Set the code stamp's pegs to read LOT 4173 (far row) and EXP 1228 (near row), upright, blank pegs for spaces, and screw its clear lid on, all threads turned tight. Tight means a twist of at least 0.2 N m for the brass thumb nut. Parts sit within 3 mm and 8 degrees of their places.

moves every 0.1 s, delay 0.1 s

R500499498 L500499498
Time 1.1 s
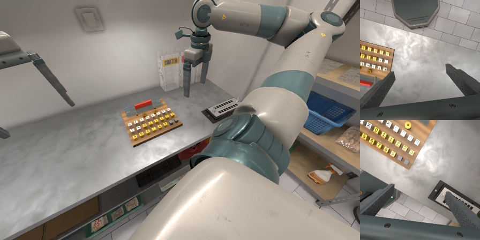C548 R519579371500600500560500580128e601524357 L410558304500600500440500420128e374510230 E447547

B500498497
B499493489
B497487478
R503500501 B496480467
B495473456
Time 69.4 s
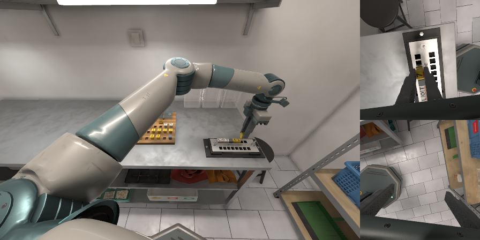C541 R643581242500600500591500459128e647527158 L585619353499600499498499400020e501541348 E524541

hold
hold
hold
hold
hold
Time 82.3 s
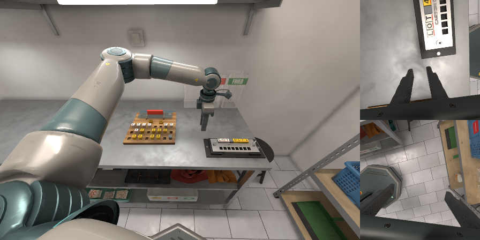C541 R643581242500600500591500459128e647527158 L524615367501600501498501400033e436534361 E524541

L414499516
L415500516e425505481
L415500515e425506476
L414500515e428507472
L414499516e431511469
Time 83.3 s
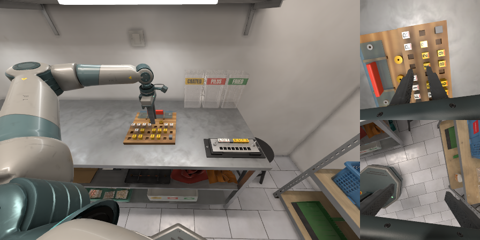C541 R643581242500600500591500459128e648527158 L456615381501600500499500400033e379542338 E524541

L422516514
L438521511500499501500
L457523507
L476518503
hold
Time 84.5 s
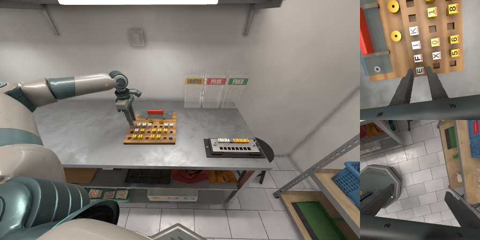C541 R643581242500600500591500459128e648527158 L429625386500600500500500400033e367549328 E524541

hold
L500500499
hold
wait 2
L500504499
L500510499
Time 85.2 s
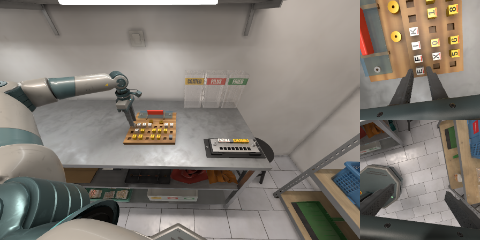C541 R643581242500600500591500459128e648527158 L429625386500600500500500400033e368549328 E524541

L500515499
L500516499
L500511499
hold
L500501500
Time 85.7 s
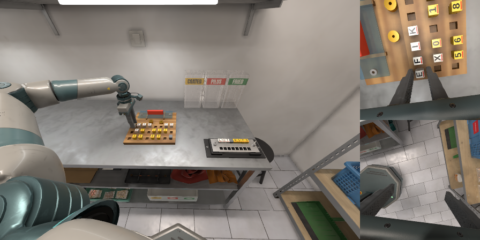C541 R643581242500600500591500459128e648527158 L429630386500600500500500400033e368550328 E524541

L500500499501500500467
hold
hold
hold
hold
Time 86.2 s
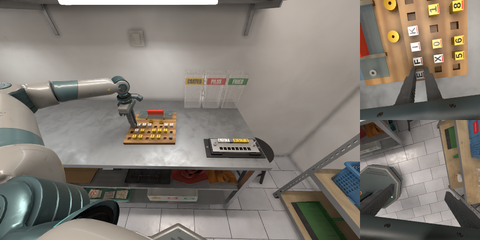C541 R643581242500600500591500459128e648527158 L429631386500600501500501400020e368550328 E524541

hold
L499486500
L502472499
L516456494
L533449488e513481512
L554455481e524476522
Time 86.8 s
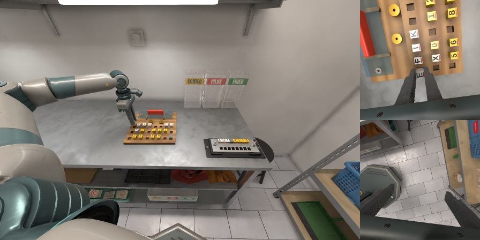C541 R643581242500600500591500459128e648527158 L432622385500600501500501400020e368549328 E524541

Re500498501 L569468476499501500500
L578482472
L582491470
L583496470
L584498470
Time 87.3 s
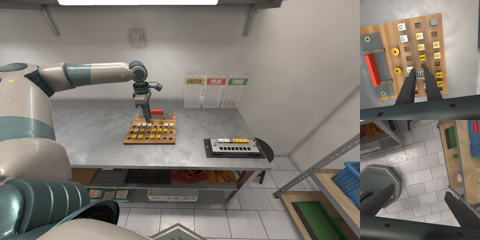C541 R643582242500600500591500459128e648527158 L464611374499600501499501400020e385539342 E524541

L584500470e565484536
L584500470
L584500470
L584499470500501499500
L584499470e582491523
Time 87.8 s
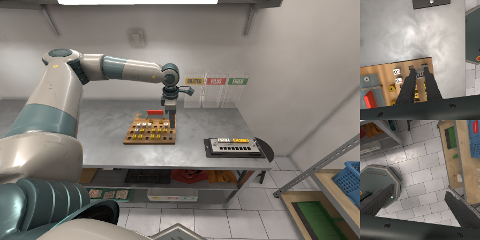C541 R643581242500600500591500459128e648527158 L498611363499600500499500400020e414533356 E524541

L583499470e584490517
L584499470e586492512
L583500470e587494506
L583502470
L581506471
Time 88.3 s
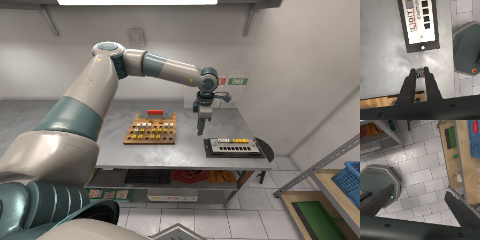C541 R643582242500600500591500459128e647527158 L532611351499600500498500400020e449529361 E524541

L573516474
L561526478
L540531485
L520529492
L506519498
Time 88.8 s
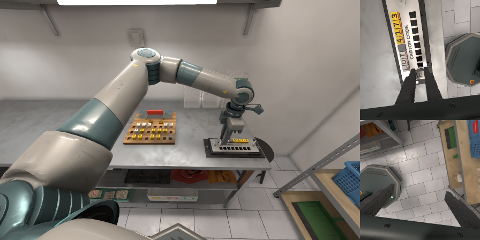C541 R643582242500600500591500459128e647527158 L554621343499600500498500400020e473536359 E524541

hold
L498503500
hold
hold
hold
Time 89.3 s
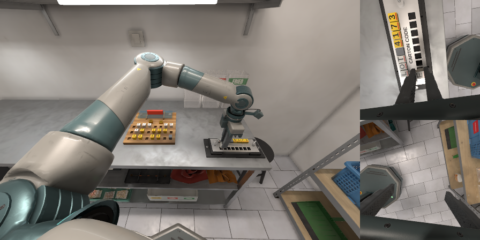C541 R643581242500600500591500459128e647527158 L555623343500600500498500400020e473537359 E524541

hold
hold
L498499500
hold
L498499500
L498499500
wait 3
L499500499
L499502499500501500500
L499504499
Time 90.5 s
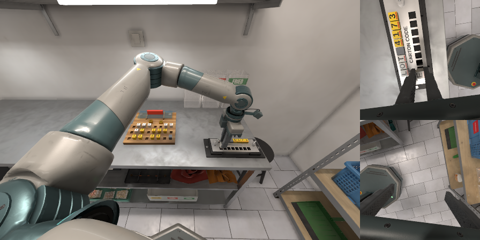C541 R643581242500600500591500459128e647527158 L555623343500600500498500400020e473537359 E524541

L499506499
L498506499
L498507499
L498507500
L499507500
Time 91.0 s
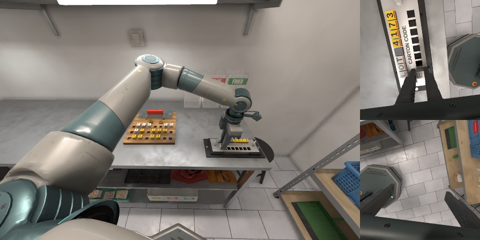C541 R643581242500600500591500459128e647527158 L555627343500600500497500400020e473539360 E524541

L499507500
L499507499
L499507499500500500513
hold
L499502500
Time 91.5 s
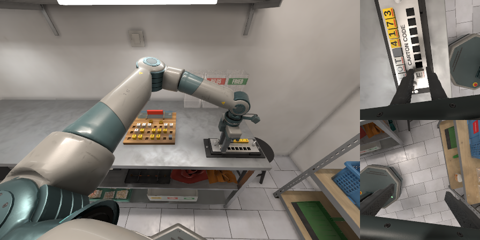C541 R643581242500600500591500459128e647527158 L555630343500600500497500400033e474541360 E524541

hold
hold
hold
L499487499e499491499
L496475500e497482498
L481462504
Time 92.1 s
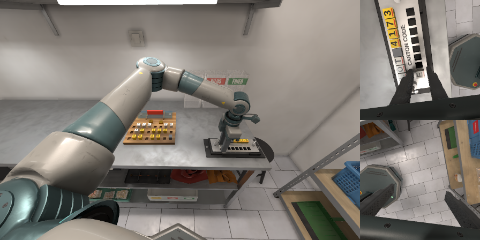C541 R643581242500600500591500459128e647527158 L555627343500600500497500400033e473539359 E524541

L462458509
L442466515
L428479518
L421490519
L418496520500499500500e419499499
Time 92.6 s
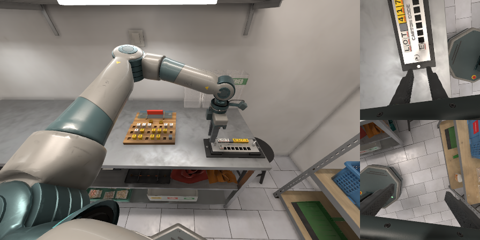C541 R643581242500600500591500459128e647527158 L533615349501600500497500400033e450532361 E524541

L418498520e418501494
L417500520e418504489
L417499520e418507484
L417500520e419508479
L416500520
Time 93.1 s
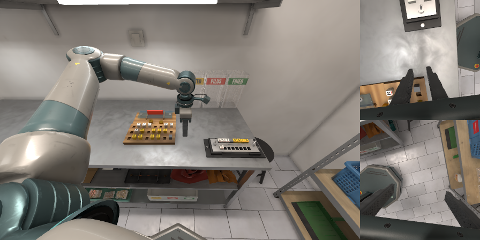C541 R643581242500600500591500459128e647527158 L500615357501600500498501400033e415533357 E524541

L417500520
L417500520500499501500
L417501520e433515463
L417502520e437516460
L417505520e442517458
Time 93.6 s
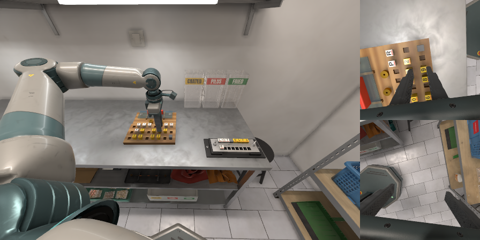C541 R643581242500600500591500459128e648527158 L467615366501600500499500400033e385540343 E524541

L419510520e448518458
L424516519
L440521514
L458524510
L477518505
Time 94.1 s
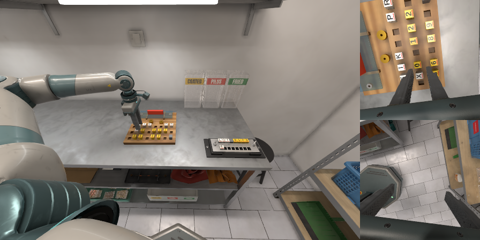C541 R643581242500600500591500459128e648527158 L440622373501600500499500400033e368547328 E524541

L490510502
hold
hold
hold
hold
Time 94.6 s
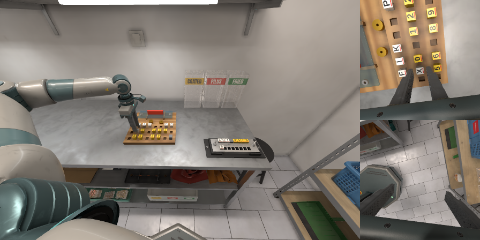C541 R643581242500600500591500459128e648527158 L437625374500600500499500400033e367548327 E524541

hold
hold
L501499499
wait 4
L500505500
L500511500
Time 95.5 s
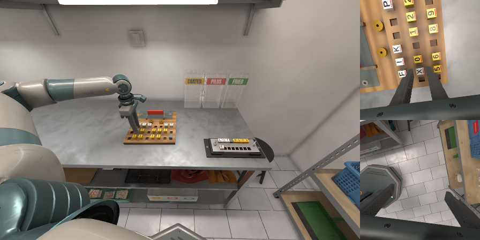C541 R643581242500600500591500459128e648527158 L438625374500600500499500400033e367548327 E524541

L500515500
L500515499
L500511499
hold
hold
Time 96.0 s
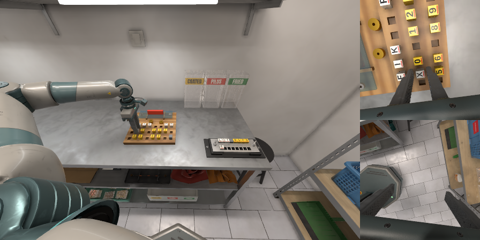C541 R643581242500600500591500459128e648527158 L438630374500600500499500400033e367549328 E524541

L499500499500499500467
hold
hold
L499499499500500500500
hold
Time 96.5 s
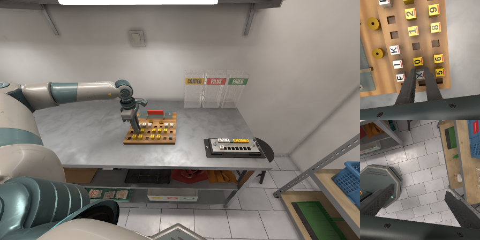C541 R643581242500600500591500459128e648527158 L438630374500600500500500400020e367550328 E524541

hold
L500487499
L502474499
L515458496
L530450492
L550455487e531475528
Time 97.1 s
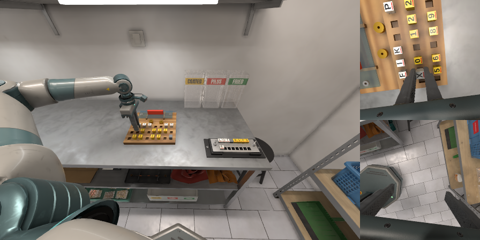C541 R643581242500600500591500459128e648527158 L442620373500600500500500400020e369547329 E524541

L566467483e543473537
L576481480e553473542
L581490478e559477543
L582495477e566480542
L582498477500501499500e569482539
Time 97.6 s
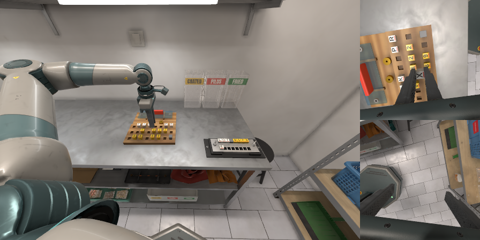C541 R643581242500600500591500459128e648527158 L471611366499600500500500400020e389536345 E524541

L582499477
L582500478
L583500478
L583499478e583491523
L583499478e584490517
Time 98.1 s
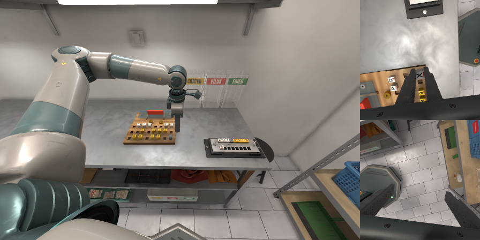C541 R643581242500600500591500459128e648527158 L504611357499600500499500400020e421531358 E524541

L582499478500501499500e585493512
L582499478e584497507
L582500478e584500502
L582503478e584503497
L580507478e582505492
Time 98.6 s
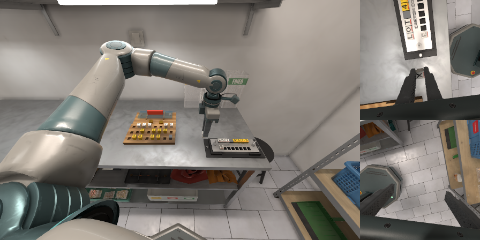C541 R643582242500600500591500459128e647527158 L538611348499600500498500400020e456529360 E524541

L571517481e572513491
L558527484e560519491
L536531490e538522495
L518528496e520519498
L505518499e507512500
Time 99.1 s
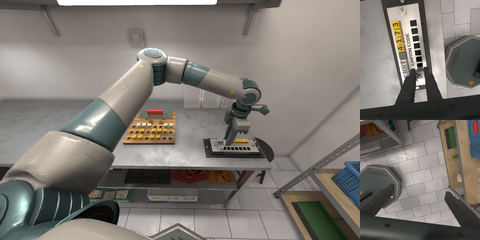C541 R643582242500600500591500459128e647527158 L560621343499600500498500400020e478535358 E524541

hold
hold
hold
hold
hold
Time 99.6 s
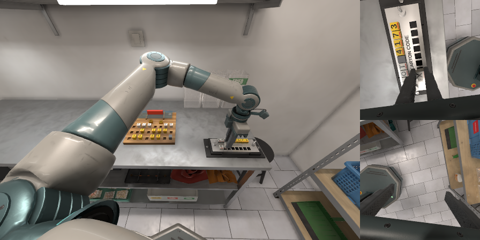C541 R643581242500600500591500459128e647527158 L560623343500600500498500400020e478536358 E524541

hold
L498500500
L497499500
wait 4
L499500499
L499502499
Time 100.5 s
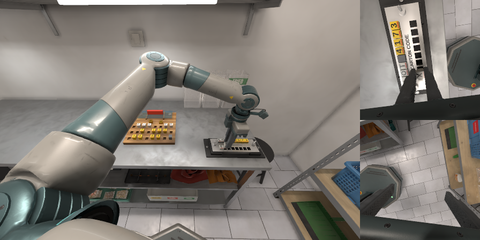C541 R643581242500600500591500459128e647527158 L560623343500600500498500400020e478536358 E524541

L499505499
L499506499
L499506500
L499506500
L499506500
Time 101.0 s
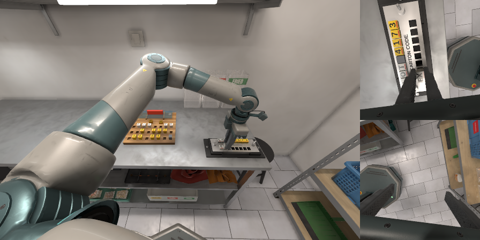C541 R643581242500600500591500459128e647527158 L560626343500600500498500400020e478538358 E524541

L499507499
L498507499
L498507499
L498507500
L498506500500500500513
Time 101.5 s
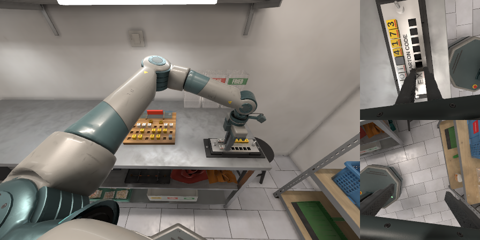C541 R643581242500600500591500459128e647527158 L560629343500600500498500400020e479540358 E524541

hold
hold
hold
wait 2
L499488499
L497476501
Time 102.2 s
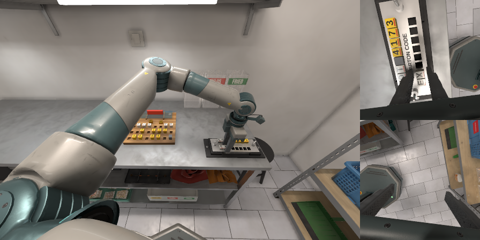C541 R643581242500600500591500459128e647527158 L560629343500600500498500400033e479540358 E524541

L484462507
L468458516
L450465526
L437478532e436488509
L430490536e430496508
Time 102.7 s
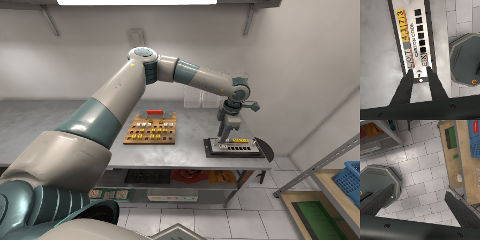C541 R643581242500600500591500459128e647527158 L547616350500600501498501400033e463533360 E524541

L427496537e427500505
L427498538e428502501
L426499538500499500500e428503497
L426499537
L426501537
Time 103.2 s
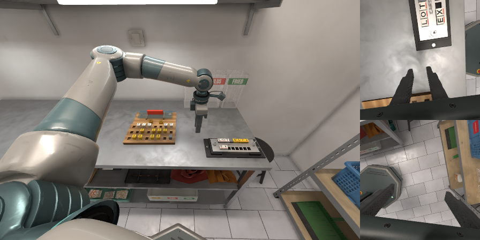C541 R643581242500600500591500459128e647527158 L518615365501600500499500400033e433533361 E524541

L426503537
L426505538
L428510537e446513485
L432516535500499501500e453513485
L446522527e465512488
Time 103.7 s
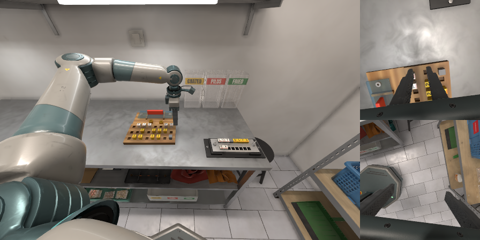C541 R643581242500600500591500459128e648527158 L489618381501600500499500400033e408538355 E524541

L463524518
L480518509
hold
hold
hold
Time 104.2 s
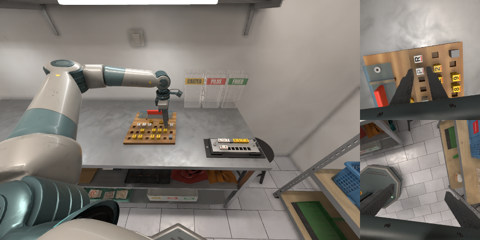C541 R643581242500600500591500459128e648527158 L480625386500600500499500400033e402541353 E524541

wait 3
L500499499
hold
hold
L500505499
L500510499
L500515499
L500515500
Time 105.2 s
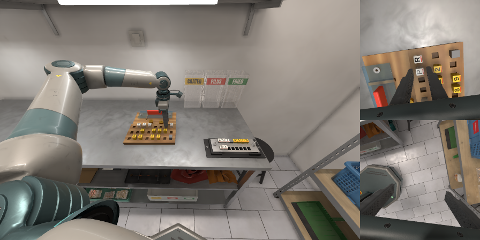C541 R643581242500600500591500459128e648527158 L480627385500600500500500400033e403543353 E524541

L500511500
hold
hold
L499500499500500500467
hold
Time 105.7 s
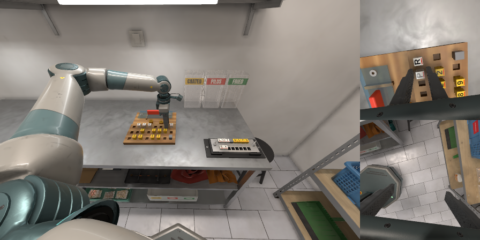C541 R643581242500600500591500459128e648527158 L480631386500600500500500400033e403544354 E524541

hold
hold
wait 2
L499488499
L501475498
L512458493
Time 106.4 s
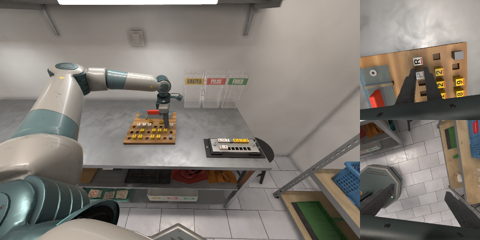C541 R643581242500600500591500459128e648527158 L480628385500600500500500400020e403543353 E524541

L525450487
L544455477e532474509
L558467470500501500500e546476513
L568481465e556480515
L572490463
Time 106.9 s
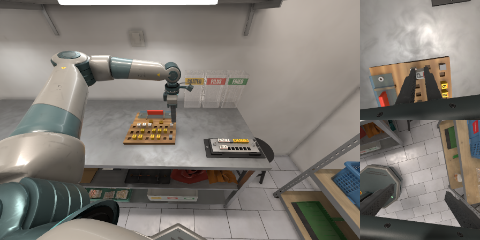C541 R643581242500600500591500459128e648527158 L498612377500600500499500400020e416534357 E524541

L573495462
L574497461
L574499461
L574500461500501499500e575494503
L574499461
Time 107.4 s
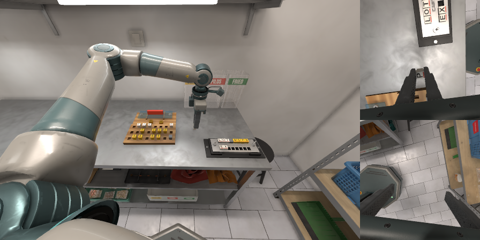C541 R643582242500600500591500459128e648527158 L528611362499600500499500400020e444531361 E524541

L573499462500501499500
L573502462
L571507463
L563518467
L551528473
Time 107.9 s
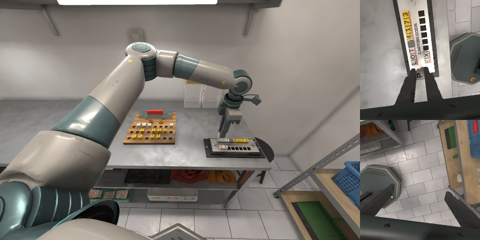C541 R643581242500600500591500459128e647527158 L557614347499600500498500400020e474531358 E524541

L531531482
L515527491
L504517497
hold
hold
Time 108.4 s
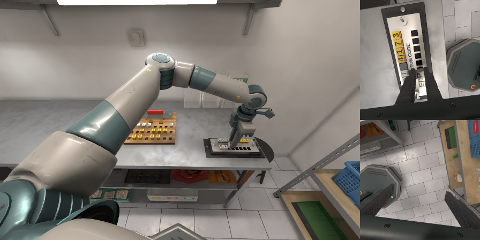C541 R643581242500600500591500459128e647527158 L565623342500600500498500400020e483537356 E524541

hold
hold
L499500500
L499502500
L499504499
L499506499
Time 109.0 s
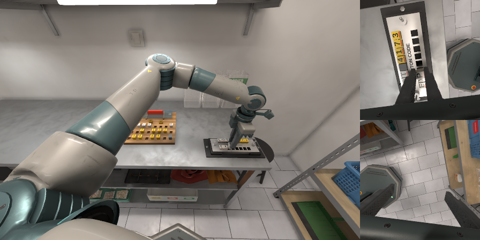C541 R643581242500600500591500459128e647527158 L565624343500600500498500400020e483538356 E524541

L498506499
L498507499
L498507500
L499507500
L499507500e504502499
